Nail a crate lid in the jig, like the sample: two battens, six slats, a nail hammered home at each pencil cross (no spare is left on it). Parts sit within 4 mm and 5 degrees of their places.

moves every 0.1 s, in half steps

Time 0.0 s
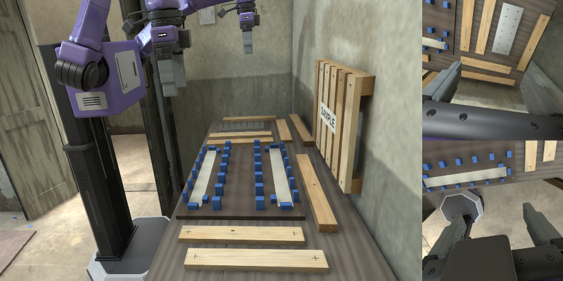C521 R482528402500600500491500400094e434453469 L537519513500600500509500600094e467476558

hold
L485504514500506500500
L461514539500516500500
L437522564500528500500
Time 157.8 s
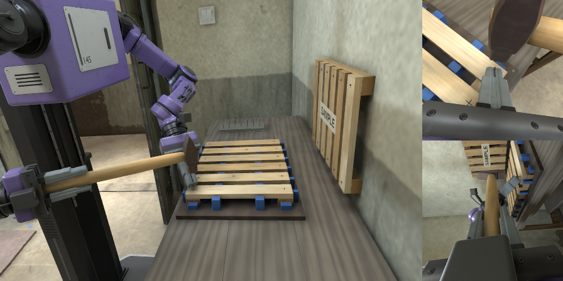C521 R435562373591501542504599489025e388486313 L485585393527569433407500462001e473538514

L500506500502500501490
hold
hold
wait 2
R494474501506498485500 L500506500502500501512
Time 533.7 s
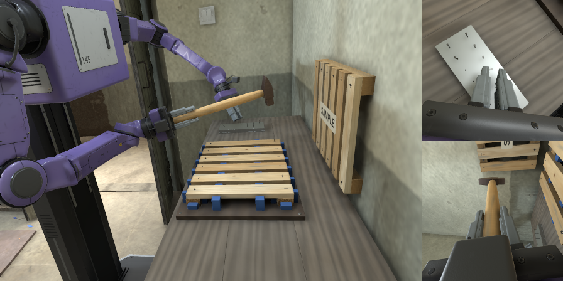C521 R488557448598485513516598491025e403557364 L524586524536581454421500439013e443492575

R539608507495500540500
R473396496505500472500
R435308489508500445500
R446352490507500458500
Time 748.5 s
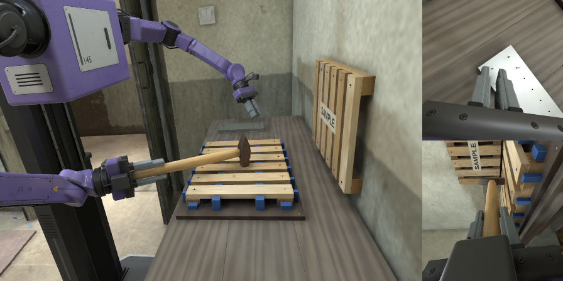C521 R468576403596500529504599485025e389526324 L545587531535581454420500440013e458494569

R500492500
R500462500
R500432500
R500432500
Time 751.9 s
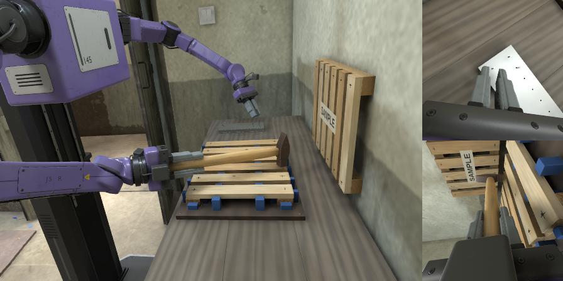C521 R494573399595508531496599485026e396525323 L546587531535582454420500440013e458494569

R447352486518498449500e476446474
R419308476518498445500
R440340486
hold
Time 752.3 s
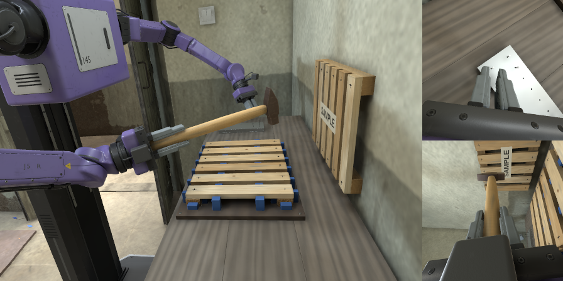C521 R484551396594484532519598493025e393518319 L545586531535581454420500440013e458494569

hold
hold
R497494501503500492500
R496494499502500489500
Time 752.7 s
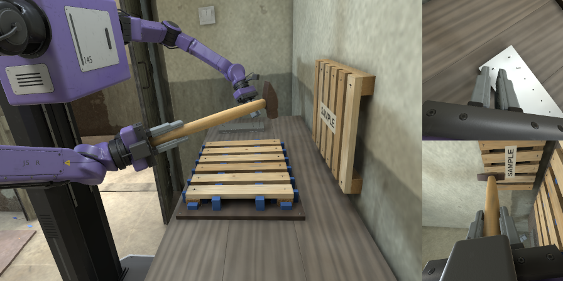C521 R484549397593483532519598494025e393516318 L546587531535582454420500440013e458494569

hold
hold
hold
R497496508502496494500
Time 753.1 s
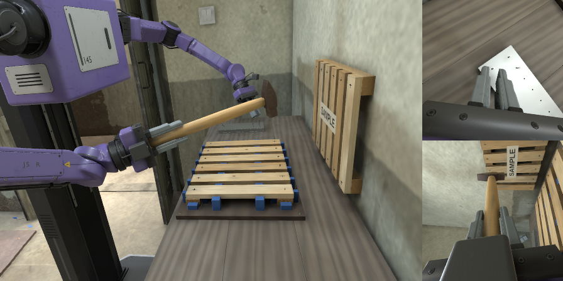C521 R484549397593482532521598494025e393517318 L546587531535582454420500440013e458494569

R502516516497494501500
R537620528487494533500
R579738537476498571500e532604556
R563688528483500556500e523584545
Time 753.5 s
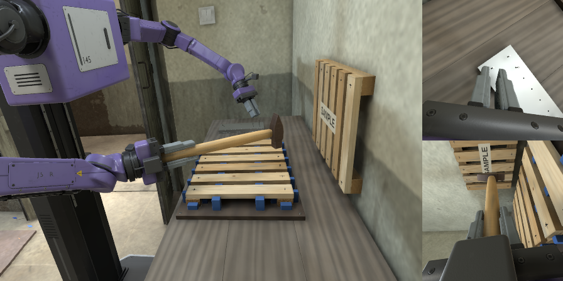C521 R491570400594505534499599486025e395523321 L545587531535581454420500440013e458494569

R499498504502498497500e494502501
R434330479518498445500e472424456
R423310474518498445500e469410450
R458388491513498460500e486460478
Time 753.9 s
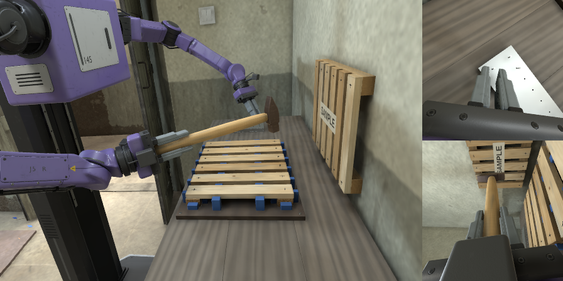C521 R484554398593486535518598492025e394519320 L545587531535581454420500440013e458494569

R523570513495500518500e505536518
R580722528478502567500e529596554
R565678525486500553500e521580543
R498492503503498492500e496502499
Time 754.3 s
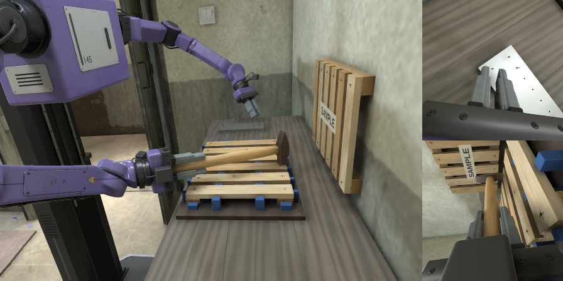C521 R493574401594507535498599486027e396528325 L546587531535582454420500440013e458494569

R429328480518498445500e472424456
R422310476518498445500e473410450
R449364487514498459500e487442469
Re493476488
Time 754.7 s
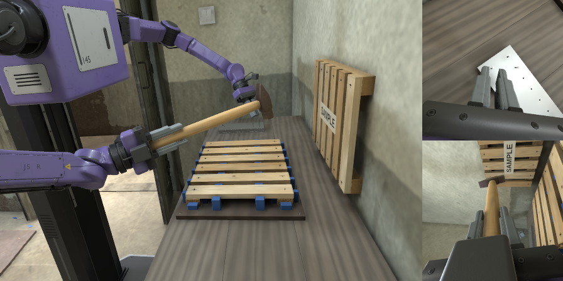C521 R483551398592483535521598493025e393518319 L545586531535581454420500440013e458494569

hold
hold
hold
R497494501
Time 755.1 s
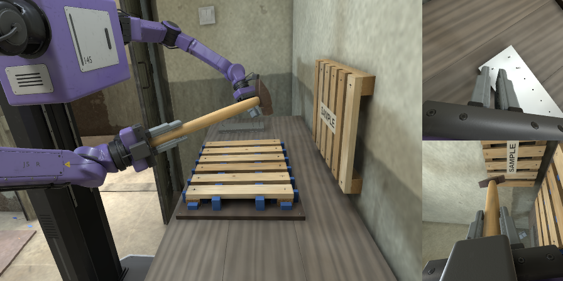C521 R483550398592482535522597493025e393517318 L545587531535582454420500440013e458494569

hold
R482514505508502503500
R452542511515502513500
R423570518522504525500
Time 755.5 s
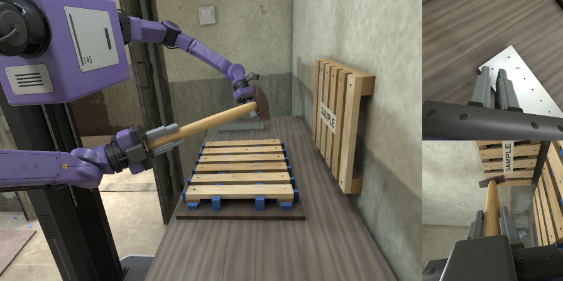C521 R480553399593485533517599497025e392517319 L546587531535582454420500440013e458494569

R404584520523504530500
R413596518522504527500e464524517
R433606513517502521500e469538527
R460596509
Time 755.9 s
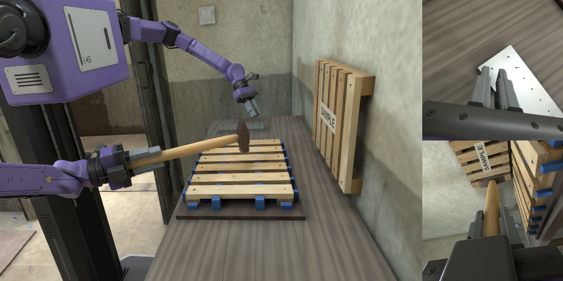C521 R467569401595497530500600507025e387521321 L545587531535581454420500440013e458494569

R479568505
R493536503503502499500
R497512501502502497510
R499504502500502500505
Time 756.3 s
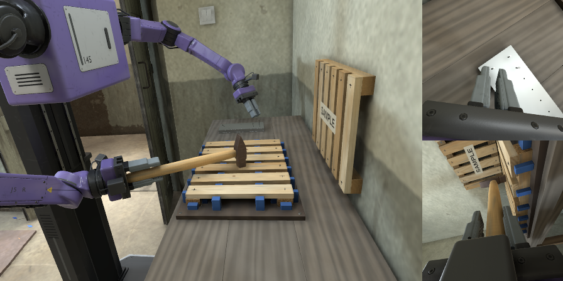C521 R465575402595499530499600509034e386525324 L545587531535581454420500440013e458494569

R500502500500500500500
R500502500
hold
R503500499492500497500
R508498503480500494500
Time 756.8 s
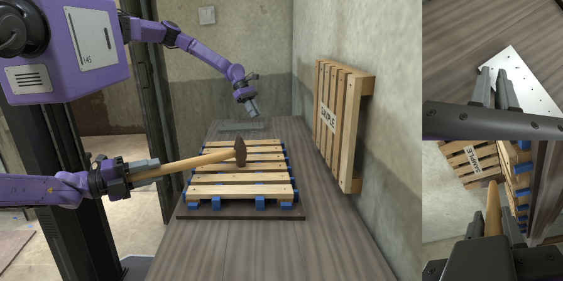C521 R465576402595499530498600508030e386525324 L545587531535581454420500440013e458494569

R512498503468500490500
R515498506460500487500
R514500505466500489500
hold
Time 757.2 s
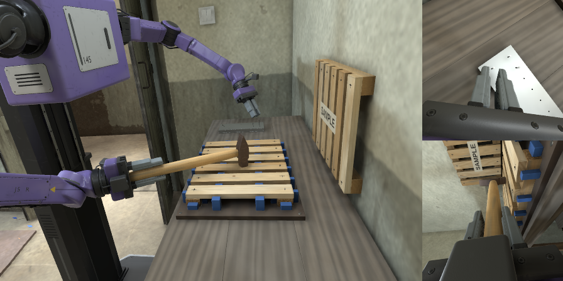C521 R467576403595499530504599490030e387526325 L545587531535581454420500440013e458494569

hold
hold
R503500499498500499500
R503500499498500499470
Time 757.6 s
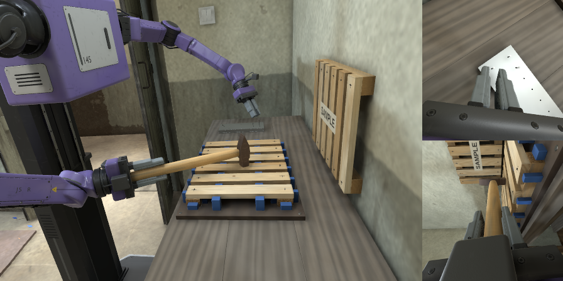C521 R467576403595499530505599485030e387526325 L545587531535581454420500440013e458494569

hold
R500498500500500500500
R500496500
hold
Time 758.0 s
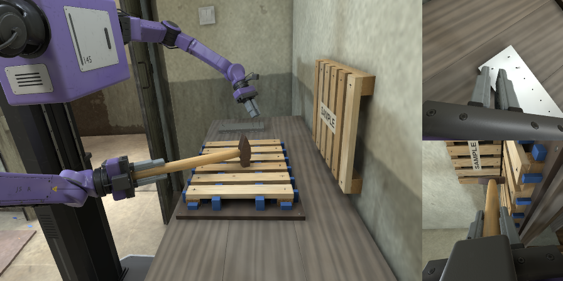C521 R468576403595500530504599485025e387526325 L545587531535581454420500440013e458494569

hold
hold
R500476500
R500442500
R500428500
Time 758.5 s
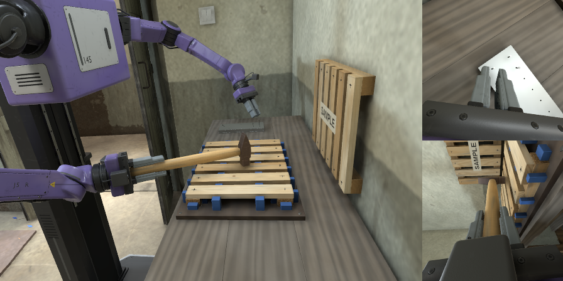C521 R468572403595503530502599484025e387524324 L545587531535581454420500440013e458494569

R499442502
R499468502
hold
R500492500
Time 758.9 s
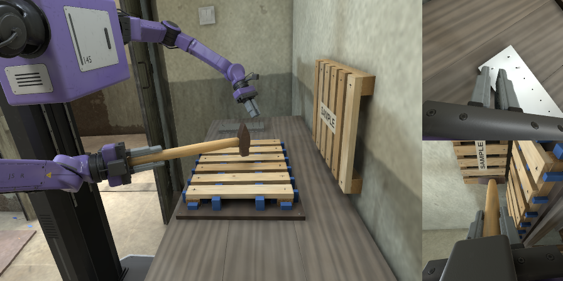C521 R468567403595502530503599485025e387520321 L545587531535581454420500440013e458494569

hold
hold
R506490499502500494500
R530464489507498486500
R559430477511496476500
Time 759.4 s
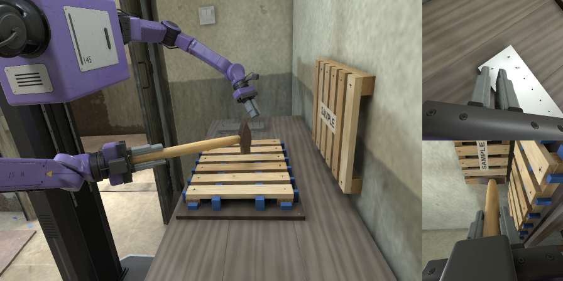C521 R470564402595499531505599486025e388520321 L545587531535581454420500440013e458494569

R582404469515494467500e523484487
R587398465515494464500
R564422473512496472500
R542472488506500487500
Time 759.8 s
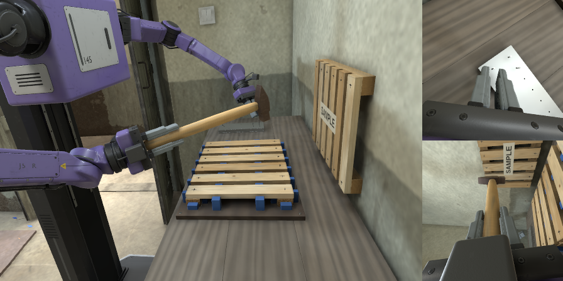C521 R482551397593483533520598493025e392517319 L546587531535582454420500440013e458494569

R556602509492502529500
R586732527479502570500e531606557
R564684524484500555500e520582545
R496492502503498495500e493500500
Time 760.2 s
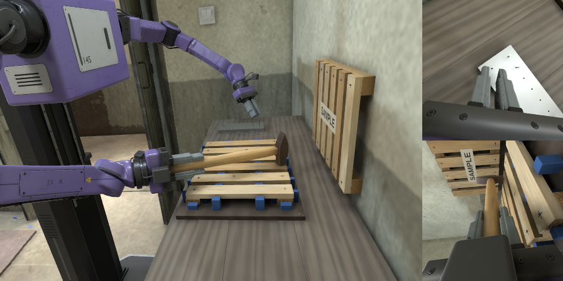C521 R493574400595506532498599486025e395528324 L545587531535582454420500440013e458494569

R430328482518498445500e475424459
R426312476518498445500e473412450
R463406494512498465500e488468482
R533594515492500526500e507546522
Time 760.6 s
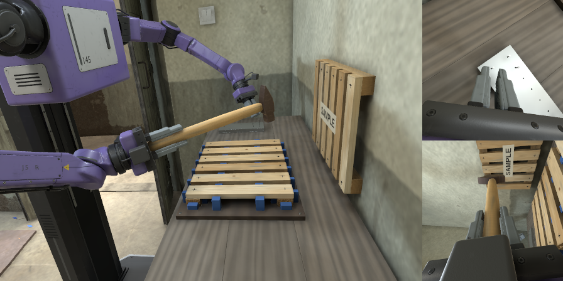C521 R483553397593485533518598493025e392518319 L545586531535581454420500440013e458494569

R583732530478500572500e531602557
R553646522487500544500e516566537
R481444496507498478500e490480490
R421316480518498445500e473416455
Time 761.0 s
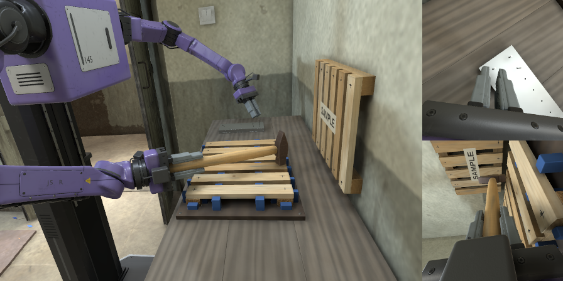C521 R490568399595501532503599488026e394528325 L546587532535582454420500440013e458494569

R427318479517498446500e478416454
R477444499507498483500e495478487
R545628519489500538500e513558531
R585732531478500572500e530604559
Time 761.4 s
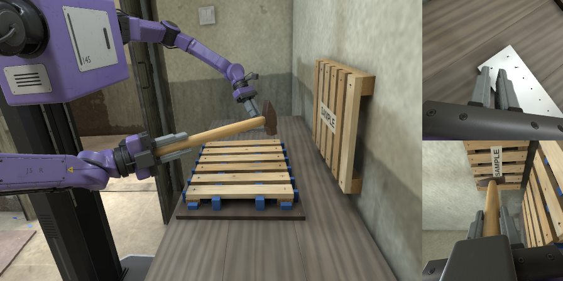C521 R488563398595498532506599489025e392520320 L545587531535581454420500440013e458494569

R542616517490500532500e510556531
R468410493511498466500e488468482
R421310478518498442500e474410449
R433322481516498448500e482420456
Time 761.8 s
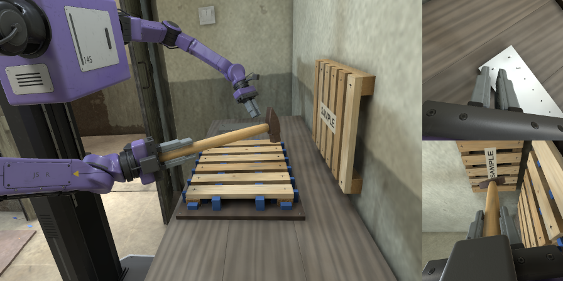C521 R486557397594489532514599491025e392523322 L545587531535581454420500440013e458494569

Re490458479
hold
hold
R500492500
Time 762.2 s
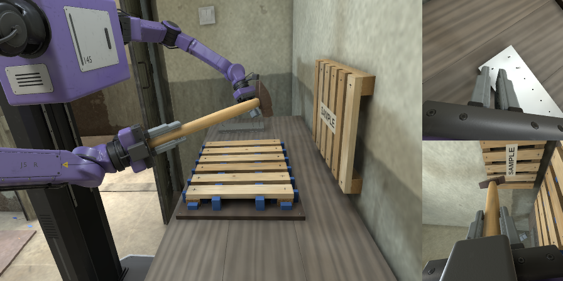C521 R483550397593483533521598494025e391517319 L546587531535582454420500440013e458494569

hold
R496494499503500492500
hold
R500496500
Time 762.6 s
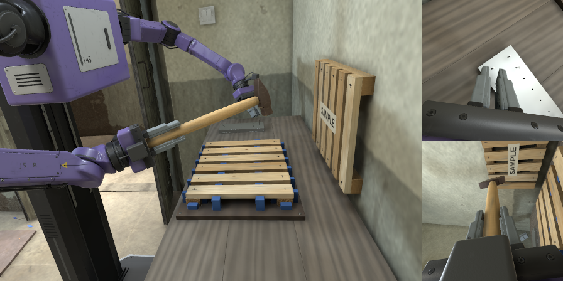C521 R482550397593481533522597494025e391517319 L545587531535581454420500440013e458494569

hold
R494500501502500497500
R468524507508500506500
R438554516515502517500
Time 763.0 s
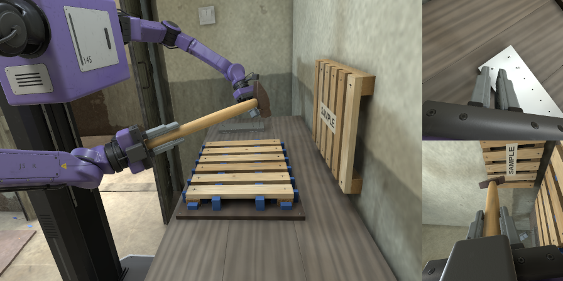C521 R481551397593483532520598496025e391517319 L545587531535582454420500440013e458494569

R415578522521502526500
R405590525523502530500
R420600521519502525500e465530522
R441606515515502517500e471542529
